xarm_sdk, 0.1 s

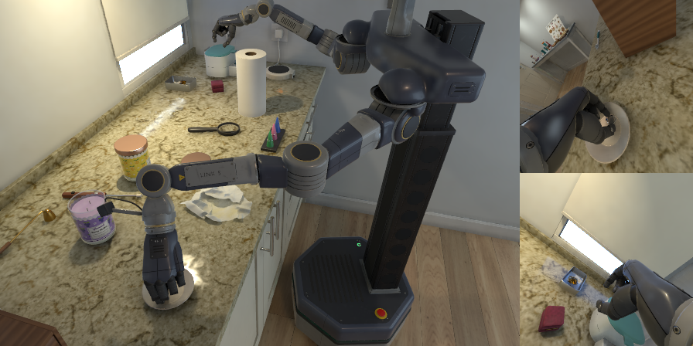R 553 -558 199, 40 -10 -91, 88 -22 41, 16, tips 15 25 124, 15 68 125, 6 44 74, -10 40 66, -21 39 60. L 621 528 23, 0 0 -100, 12 -99 0, 7, tips 15 -31 124, 15 -63 125, 6 -44 75, -10 -40 66, -21 -39 60. Base. Camera 423 985 678, -2 -80 -61, -100 3 -1
right.set_servo_cartesian([553.4, -557.7, 199.1, 155.9, -0.2, 75.9])
right.set_gripper_position(139)
right.move_thumb(15.1, 25.5, 124.1)
right.move_index(14.8, 68.4, 125.2)
right.move_middle(6.4, 43.9, 74.4)
right.move_ring(-9.7, 39.9, 66.0)
right.move_little(-21.4, 39.3, 59.5)
left.set_servo_cartesian([620.9, 527.8, 22.5, 179.9, -0.2, 7.0])
left.set_gripper_position(63)
left.move_thumb(15.3, -31.2, 124.3)
left.move_index(15.4, -62.8, 125.0)
left.move_middle(6.2, -43.6, 74.6)
left.move_ring(-9.9, -40.3, 66.0)
left.move_little(-21.0, -38.7, 59.6)
base.move(0.0, 0.0, 0.0)

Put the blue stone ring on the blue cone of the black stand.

right.set_servo_cartesian([554.4, -556.9, 199.1, 155.9, -0.1, 75.9])
right.set_gripper_position(142)
right.move_thumb(15.1, 25.4, 124.1)
right.move_index(14.7, 68.0, 125.2)
right.move_middle(6.3, 44.1, 74.6)
right.move_ring(-9.8, 39.8, 66.0)
right.move_little(-21.2, 39.1, 58.9)
left.set_servo_cartesian([620.2, 528.2, 16.6, 179.7, 0.2, 7.0])
left.set_gripper_position(124)
left.move_thumb(14.4, -27.7, 125.1)
left.move_index(14.4, -69.3, 126.0)
left.move_middle(6.0, -44.0, 73.9)
left.move_ring(-10.0, -40.7, 65.6)
left.move_little(-21.4, -39.5, 58.9)
